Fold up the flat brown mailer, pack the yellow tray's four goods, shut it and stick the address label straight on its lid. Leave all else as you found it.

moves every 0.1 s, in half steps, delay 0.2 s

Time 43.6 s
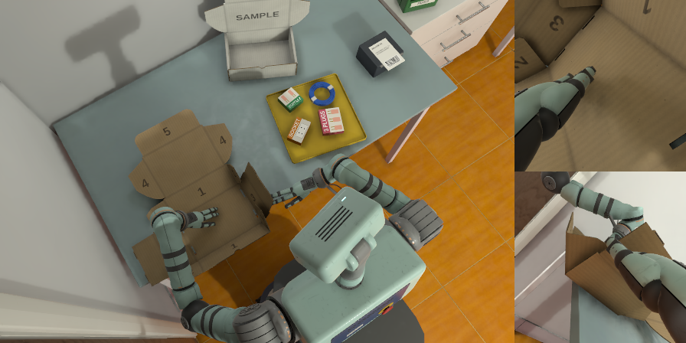C570 R523859354458590488414456474024t547587562i522618585m504629585e618858340 L443869334484598490422481440025t546413563i523380581m504371585e450849263

R495482444503494486500 Lm503528521
R456466450505498482500e442508542
R428458466506506480500m500500501e402510561 L497518495m504528520
R429466479503516479500e399504558 L503518498
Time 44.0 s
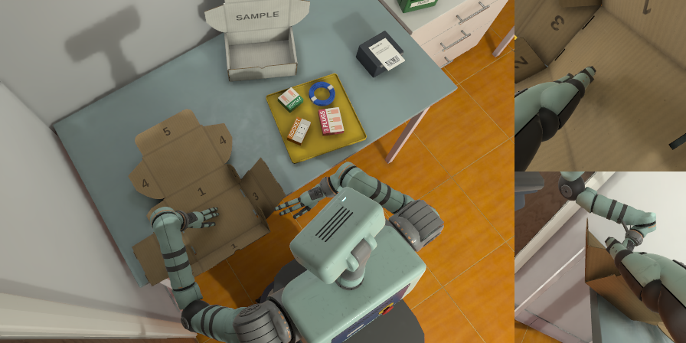C570 R527858345465593489412463471024t547587562i522618585m504629585e624857337 L443869334484598490422481440025t546413563i523380581m503371586e450849264

R445478488502526477500e412498540 L513518501
R454484492500530478500e416496528 L521520503
R457486492500530478500m500500499e415492524 L525522505m504526517
R457488492500528478500e410488520 L517524504
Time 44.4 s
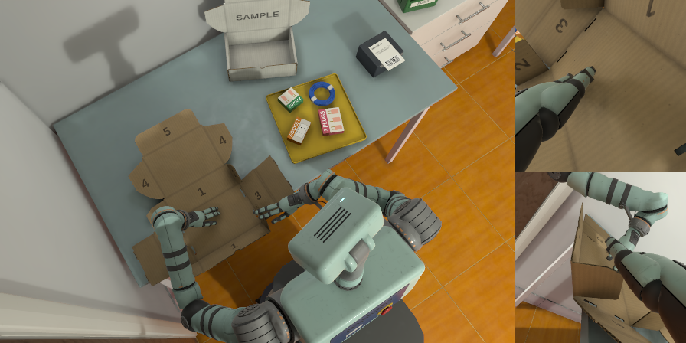C570 R513852341480598495404479484024t547587562i522618584m504629586e604858348 L444868335485598491422482440023t546413563i523380581m503375590e450849264

R455488493502528477500m499500500e410480520 Lm505523515
R457488492500530478500e416466535 Lm505521514
R461488492499530479500e426452551 Lm505520513
R471494492497530481500i500499500e438452545 L503524498m505519513
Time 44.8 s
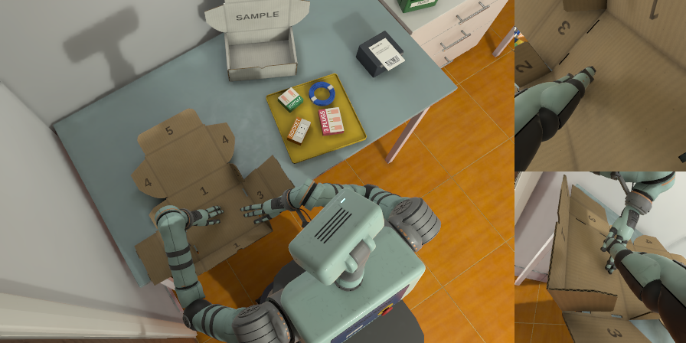C570 R504850339496600499400496505024t547587562i522618584m504629585e584855353 L447868336486599492422484440022t546413563i523380581m503377591e451850265

R478498492492532481500e448454538 Lm505518513
R484498489489532483500e455454534 Lm504517512
R486500490487532484500i501504495e459448536 Lm504516512
R486500490487532484500e462444537 Lm504515512
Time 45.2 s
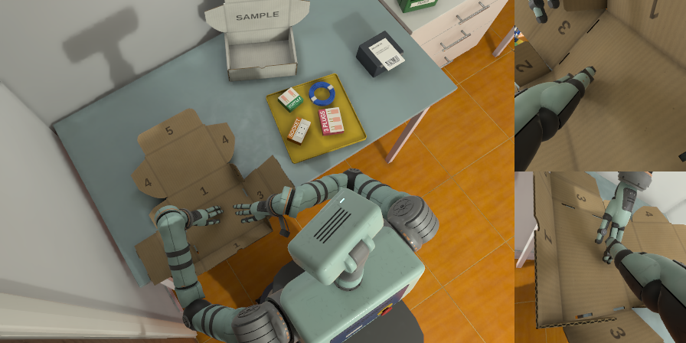C570 R498849337511599495405512529023t547587562i522616587m503629586e570845363 L447868336486599492422484439022t546413563i523380581m504377591e451850265

R486500490489532483500 Lm504515511
R486500490489532483500 Lm504514511
R488502489490532485500e465442523 Lm504513511
R488502489490532485500e465440520
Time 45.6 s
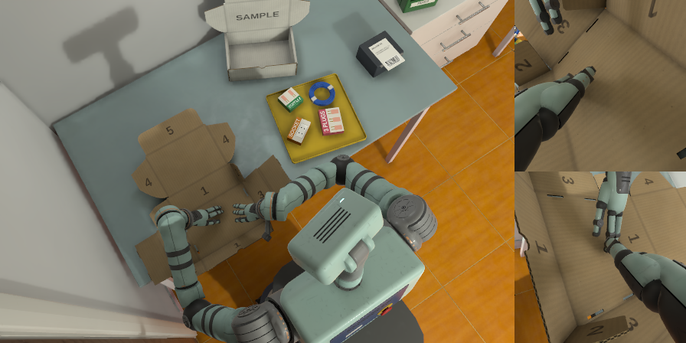C570 R495850334521596483417527549024t547587562i522618585m503629586e561833370 L447868336486599491422483440023t546413563i523380581m504375590e451850265

R487500492489532483500e466452510 Lm504512510
R486500490489532483500e467448507
R489502490489530486500e473450506
R494500494493518493500e484474501 Lm504511510
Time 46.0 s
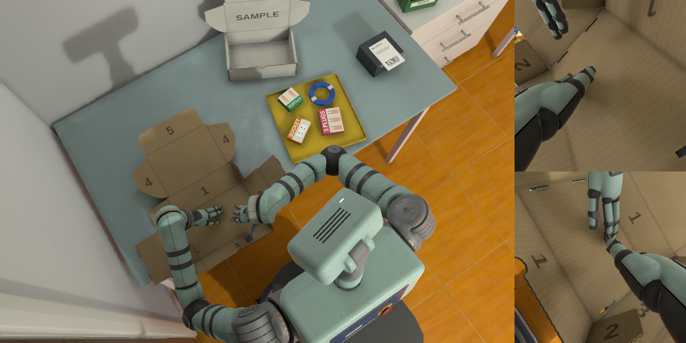C570 R492850330528591470436541565024t547587562i522618585m503629586e553821373 L447868336485599491422483440024t546413563i523380581m504374589e451850265

R500498500
Lm504510509
R501498502500500500500
Lm503511510
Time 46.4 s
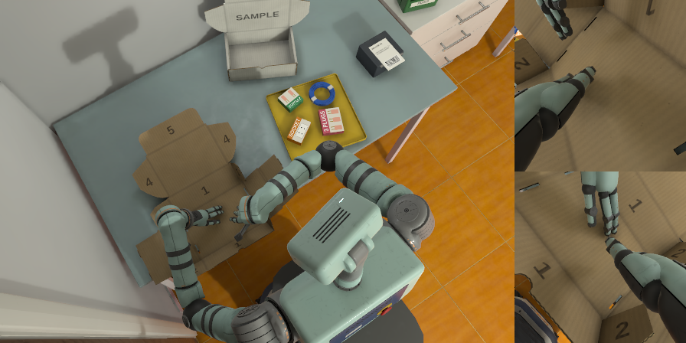C570 R490851329529589464445546570024t547587562i522618585m503629586e549815374 L447869336485598491422482440025t546413563i523380581m504372587e451850265

hold
R504498502 L504518500
R513498508 L513518506
R525498517 L526516514
